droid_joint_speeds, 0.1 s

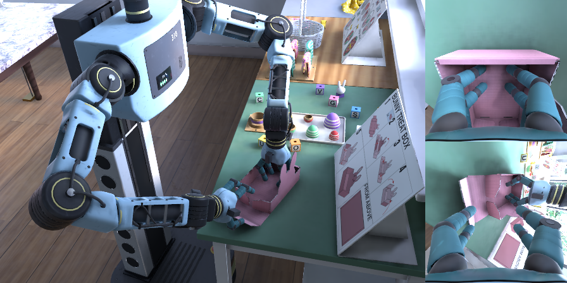R joints 38 72 -85 118 118 -17 -77, 350 -119 826, 22 79 -57, 14 55 82, 65, tips 19 -40 131, 19 40 131, -19 40 131, -19 -48 129. L joints 73 28 -111 99 68 -65 -117, 390 84 757, 1 1 -100, 97 -26 0, 32, tips 19 24 131, 19 -24 131, -19 -24 131, -19 24 131. Torso joints 714. Base. Camera 647 -873 1648, -35 72 -60, 92 39 -7

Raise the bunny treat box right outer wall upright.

[-1.08, 0.30, 0.99, -0.20, 1.47, -0.45, -1.75, 0.42, 0.000, 0.000, 0.000, 0.000, 0.000, 0.000, 0.000, 0.000, 0.000, 0.000, 0.026, 0.001, 0.00, -0.02, 0.00, 0.02, -0.01, -0.02, 0.04, 0.72, 0.000, 0.000, 0.000, 0.000, 0.000, 0.000, 0.000, 0.000, 0.000, 0.000, 0.000, 0.000, 0.000, 0.000, 0.000, 0.00]
